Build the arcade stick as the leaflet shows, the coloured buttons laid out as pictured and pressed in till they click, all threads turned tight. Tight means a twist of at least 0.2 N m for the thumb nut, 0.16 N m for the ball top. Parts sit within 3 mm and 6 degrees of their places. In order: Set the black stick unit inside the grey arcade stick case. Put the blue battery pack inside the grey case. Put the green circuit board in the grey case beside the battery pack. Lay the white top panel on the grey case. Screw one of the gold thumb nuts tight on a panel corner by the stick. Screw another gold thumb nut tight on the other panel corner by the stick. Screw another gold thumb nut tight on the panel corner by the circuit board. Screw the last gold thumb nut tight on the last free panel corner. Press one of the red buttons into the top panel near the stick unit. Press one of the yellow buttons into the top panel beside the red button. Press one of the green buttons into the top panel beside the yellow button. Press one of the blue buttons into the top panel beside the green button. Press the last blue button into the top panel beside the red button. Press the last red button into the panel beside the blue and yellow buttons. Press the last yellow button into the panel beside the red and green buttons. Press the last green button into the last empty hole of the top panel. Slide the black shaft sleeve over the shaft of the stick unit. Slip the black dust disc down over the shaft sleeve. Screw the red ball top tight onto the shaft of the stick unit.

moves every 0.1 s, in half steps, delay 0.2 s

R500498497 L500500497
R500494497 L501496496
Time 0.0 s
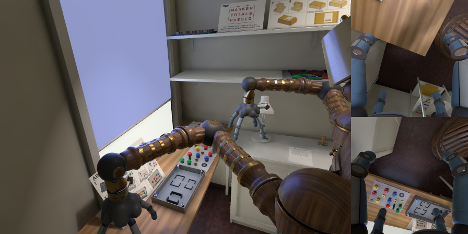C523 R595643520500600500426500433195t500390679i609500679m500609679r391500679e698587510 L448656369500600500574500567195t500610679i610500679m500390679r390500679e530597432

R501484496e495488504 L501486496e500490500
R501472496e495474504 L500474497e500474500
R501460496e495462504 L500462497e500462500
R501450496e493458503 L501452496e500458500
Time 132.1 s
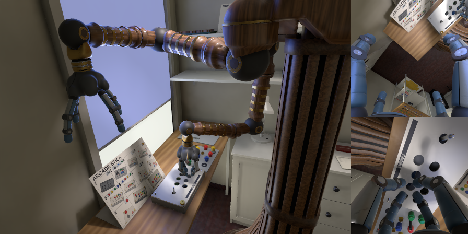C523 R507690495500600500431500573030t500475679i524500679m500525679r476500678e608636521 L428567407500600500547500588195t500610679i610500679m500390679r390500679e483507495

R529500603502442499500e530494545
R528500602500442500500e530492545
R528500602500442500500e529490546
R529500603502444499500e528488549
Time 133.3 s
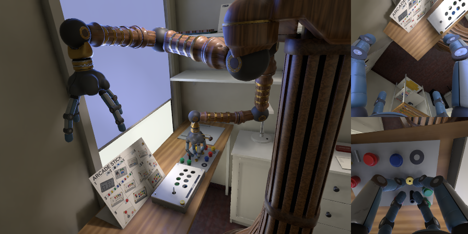C523 R522700551500600500403500475031t500474679i525500679m500525679r475500679e626630550 L428566408500600500547500588195t500610679i610500679m500390679r390500679e483507495

hold
R503512498500498500500
R503524498
R503528498
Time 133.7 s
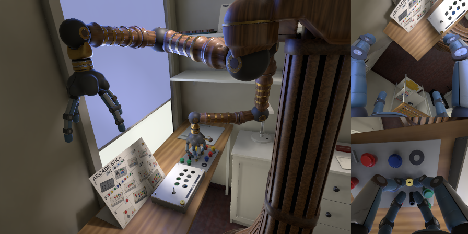C523 R522701551500600500403500475031t500474679i525500679m500525679r475500679e626630550 L428566408500600500547500588195t500610679i610500679m500390679r390500679e483507495

R503526498e495500503
R502522496
R502520499
R502512499
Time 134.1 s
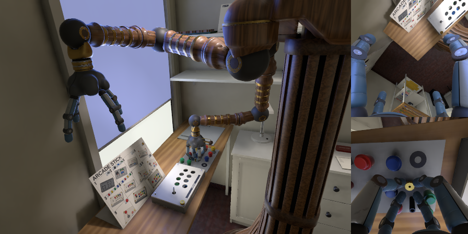C523 R522707550500600500403500474031t500474679i525500679m500525679r475500679e626630550 L428566408500600500547500588195t500610679i610500679m500390679r390500679e483507495

hold
Rt500503500i497500500m500497500r502500500
Rt500505500i495500500m500495500r505500500
hold
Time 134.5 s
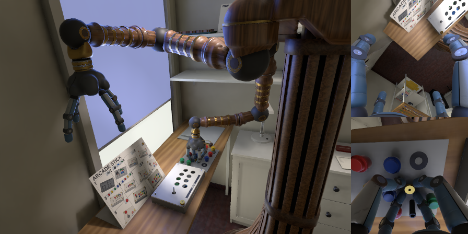C523 R522710550500600500403500474031t500474679i525500679m500525679r475500679e626630550 L428566408500600500547500588195t500610679i610500679m500390679r390500679e483507495

Rt500505500i495500500m500495500r505500500
Rt500505500i495500500m500495500r505500500
Rt500500499i499500499m500499499r501500499
Rt500503498i494501497m500494497r506500497
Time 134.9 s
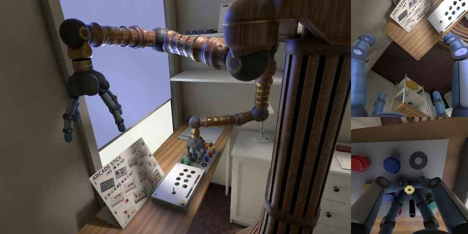C523 R522710550500600500403500474021t500480679i520499679m500520679r480500679e626630550 L428566408500600500547500588195t500610679i610500679m500390679r390500679e483507495

Rt500506496i490500494m500490494r510500494
Rt500508496i488500494m500488494r512500494
hold
hold
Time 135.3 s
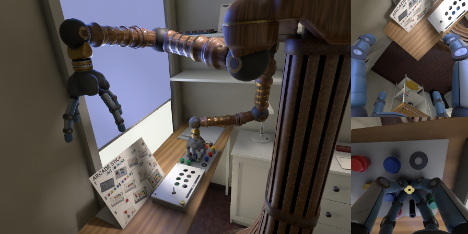C523 R522710550500600500403500474019t500481678i519499679m500519678r481500678e626630550 L428567408500600500547500588195t500610679i610500679m500390679r390500679e483507495

R502480499i489501494
R499456496500498500500
R491434487500490500500
R480428475500478500500e472504497
